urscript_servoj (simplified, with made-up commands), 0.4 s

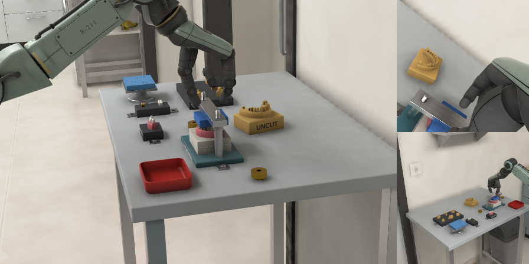R joints -2 29 92 -7 -84 10, 748 22 116, 0 0 -100, 99 -16 0, 21, tips 19 28 149, 20 84 150, 8 52 90, -13 48 80. Torso joints 677. Camera 296 -1141 495, 32 88 -34, 93 -36 -4
servoj([-0.0412, 0.5065, 1.5982, -0.1202, -1.4656, 0.1745])
rq_move(208)
set_thumb([0.019, 0.028, 0.149])
set_index([0.020, 0.084, 0.150])
set_middle([0.008, 0.052, 0.090])
set_ring([-0.013, 0.048, 0.080])
set_torso([0.677])

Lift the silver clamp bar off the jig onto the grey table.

servoj([-0.0423, 0.4871, 1.5703, -0.1234, -1.4192, 0.1798])
rq_move(227)
set_thumb([0.020, 0.034, 0.148])
set_index([0.020, 0.079, 0.150])
set_middle([0.008, 0.052, 0.091])
set_ring([-0.014, 0.048, 0.080])
